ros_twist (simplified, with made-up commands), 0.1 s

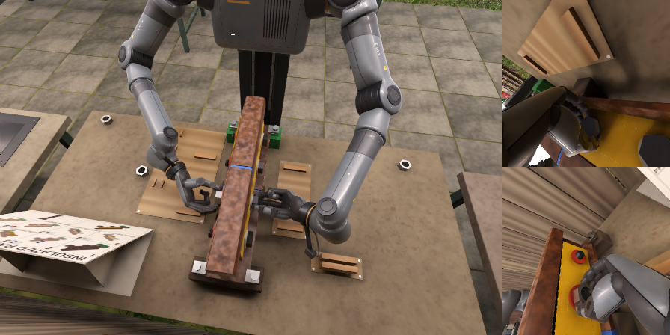R 555 -60 115, 1 100 0, 88 0 -48, 31, tips 16 23 123, 26 69 125, 6 71 125, -13 40 66. L 552 63 112, -1 -100 0, 73 0 68, 35, tips 17 -18 124, 26 -71 125, 6 -67 124, -13 -40 67. Base. Camera 840 87 795, -51 -8 -86, -15 99 0

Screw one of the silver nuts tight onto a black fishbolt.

right_twist: {linear: {x: 0.002, y: 0.004, z: 0.001}, angular: {x: 0.03, y: 0.71, z: -0.01}}
right_gripper: {position: 0.015}
right_thumb: {thumb_x: 0.000, thumb_y: 0.000, thumb_z: 0.000}
right_index: {index_x: 0.000, index_y: 0.000, index_z: 0.000}
right_middle: {middle_x: 0.000, middle_y: 0.000, middle_z: 0.000}
right_ring: {ring_x: 0.000, ring_y: 0.001, ring_z: -0.010}
left_twist: {linear: {x: 0.001, y: 0.003, z: -0.005}, angular: {x: 0.05, y: -0.85, z: -0.01}}
left_gripper: {position: 0.021}
left_thumb: {thumb_x: 0.010, thumb_y: -0.120, thumb_z: -0.030}
left_index: {index_x: -0.009, index_y: 0.058, index_z: -0.020}
left_middle: {middle_x: 0.000, middle_y: 0.064, middle_z: -0.026}
left_ring: {ring_x: 0.000, ring_y: 0.000, ring_z: -0.011}
cmd_vel: {linear: {x: 0.000, y: 0.000}, angular: {z: 0.00}}
